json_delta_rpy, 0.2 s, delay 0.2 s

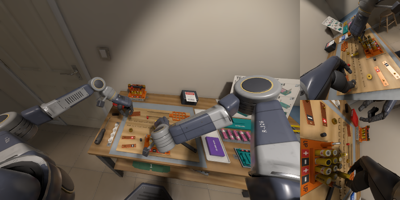R 416 -45 942, 28 -52 -80, 81 58 -10, 5, tips 15 33 124, 16 61 125, 7 45 63, -10 43 56, -22 42 51. L 477 198 975, -7 -2 -100, -28 96 0, 10, tips 15 -29 124, 15 -65 125, 6 -43 74, -10 -40 66, -21 -39 60. Base. Camera 115 12 1459, 72 9 -69, 13 -99 0

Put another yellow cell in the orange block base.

{"right": {"position": {"x": 1.8, "y": -1.8, "z": -3.0}, "rotation": {"roll": -1.3, "pitch": -2.1, "yaw": 0.0}, "grip": 0.00}, "left": {"position": {"x": 6.5, "y": -26.4, "z": -7.4}, "rotation": {"roll": -0.8, "pitch": 3.0, "yaw": -2.1}, "grip": 0.10}}
